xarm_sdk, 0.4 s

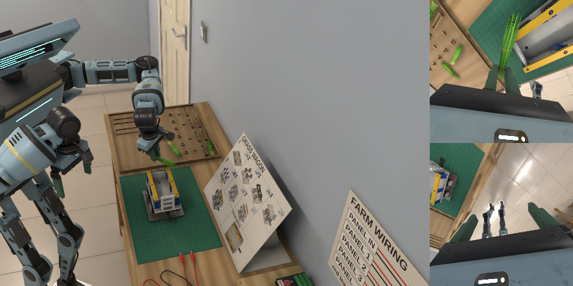R 458 -195 330, 0 0 -100, 0 -100 0, 110. L 478 217 149, 2 23 -97, -11 -97 -23, 17. Base. Camera 1217 -944 1220, -32 74 -59, 91 42 5
right.set_servo_cartesian([458.4, -195.4, 329.9, -179.9, -0.1, -0.1])
right.set_gripper_position(850)
left.set_servo_cartesian([477.9, 217.3, 148.8, -166.9, 0.3, -6.3])
left.set_gripper_position(128)
base.move(0.0, 0.0, 0.0)

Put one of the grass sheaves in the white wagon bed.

right.set_servo_cartesian([458.3, -195.6, 330.4, -179.9, -0.1, -0.1])
left.set_servo_cartesian([499.1, 188.5, 156.7, -164.5, 0.0, -23.0])
left.set_gripper_position(0)
